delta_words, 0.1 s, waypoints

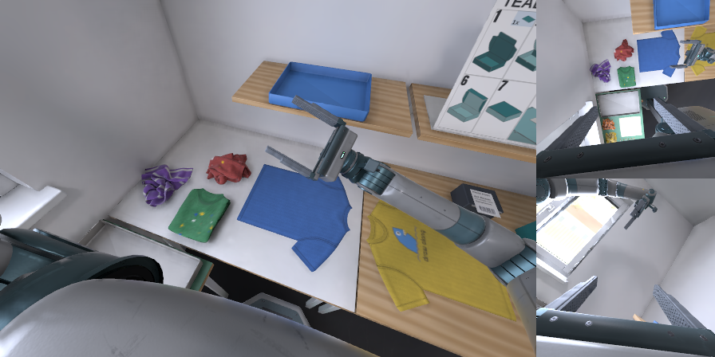R 39 291 385, -87 -37 33, 47 -46 75, 128. L -306 -67 362, 0 100 0, 95 0 -31, 128. Base. Head 18 52. Camera 1533, 0 79 61, 100 0 0

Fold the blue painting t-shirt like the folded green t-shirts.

R down 137 near 33 tipnear 31 cw 1 tipright 2 L right 0 tipaway 0 B501500500 E501499
